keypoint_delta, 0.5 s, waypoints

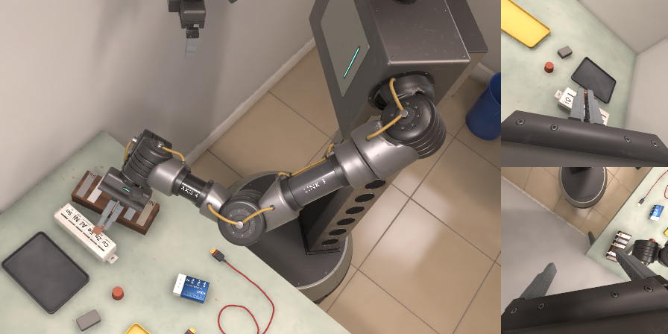R 34 989 884, 0 100 0, 17 0 -99, 110. L -111 1288 550, -44 68 -59, -90 -27 35, 5. Camera 1436, 15 86 49, 98 -18 0

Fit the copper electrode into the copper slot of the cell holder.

R500500500 L502507481500505505488491498
